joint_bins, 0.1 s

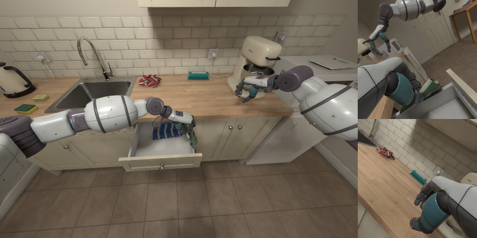R joints 52 65 -20 107 63 -55 11, 752 -426 1045, 25 7 -97, 93 26 26, 36, tips 21 29 154, 30 86 155, 5 86 155. L joints 94 36 -89 104 100 -38 -36, 620 -94 913, 1 -24 -97, 0 97 -24, 0, tips 21 -44 154, 31 -63 155, 6 -63 154. Torso joints 482. Base. Head -5 45. Camera 196 -7 1447, 70 -6 -71, -9 -100 0

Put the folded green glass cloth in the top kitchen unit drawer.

128 128 128 128 128 128 128 78 128 128 128 128 128 128 128 128 128 125 132 130 128 133 128 119 0 128 128 128 128 128 128 128 128 128 127 128 128 128 128 128
